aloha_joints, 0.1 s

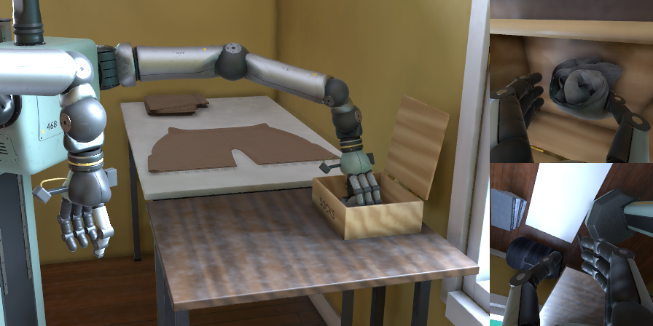R joints 136 61 -125 135 -80 21 4, 376 -287 175, -3 1 -100, -91 42 3, 31, tips 0 -25 145, 23 24 147, 0 24 146, -23 24 146. L joints 95 32 -123 42 -54 29 53, 738 405 44, 24 -15 -96, -51 82 -25, 97, tips 0 62 144, 23 -53 146, 0 -53 147, -23 -53 147. Torso joints 636. Base. Camera 1016 -1192 677, -34 89 -31, 94 35 0
[1.658, 0.567, -2.145, 0.726, -0.949, 0.508, 0.926, 0.77, 0.000, 0.062, 0.144, 0.023, -0.053, 0.146, 0.000, -0.053, 0.147, -0.023, -0.053, 0.147, 2.372, 1.062, -2.185, 2.350, -1.389, 0.364, 0.066, 0.25, 0.000, -0.025, 0.145, 0.023, 0.024, 0.147, 0.000, 0.024, 0.146, -0.023, 0.024, 0.146, 0.636, 0.000, 0.000, 0.000]

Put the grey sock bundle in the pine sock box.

[1.697, 0.578, -2.138, 0.745, -0.982, 0.513, 0.919, 0.74, 0.000, 0.057, 0.145, 0.023, -0.053, 0.146, 0.000, -0.053, 0.147, -0.023, -0.053, 0.146, 2.372, 1.064, -2.186, 2.350, -1.390, 0.364, 0.063, 0.25, 0.000, -0.026, 0.145, 0.023, 0.024, 0.146, 0.000, 0.024, 0.146, -0.023, 0.024, 0.146, 0.636, 0.000, 0.000, -0.001]
